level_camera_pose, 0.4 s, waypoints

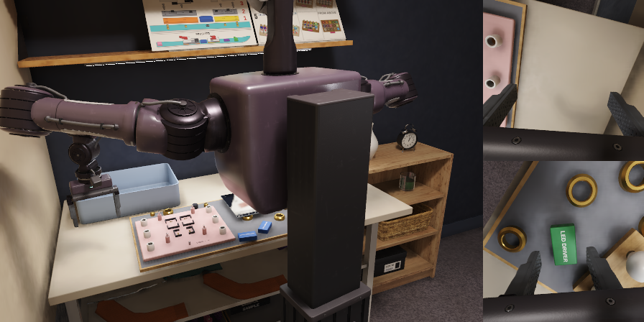R 235 612 1255, 0 100 0, -90 0 43, 54. L -451 517 995, 0 100 1, -88 0 -48, 110. Base. Camera 1459, -1 34 94, 100 4 0
R559653564500600500410500543054 L387629499500600501412500452110 B500500500

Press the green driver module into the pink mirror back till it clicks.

R559657564
